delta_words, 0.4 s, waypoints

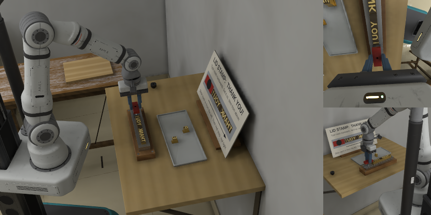R -164 1154 1391, 0 100 0, -98 0 -19, 25. Camera 1242, -3 64 77, 100 5 0

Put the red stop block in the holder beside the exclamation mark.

R down 3 near 1 tipaway 0 close 24
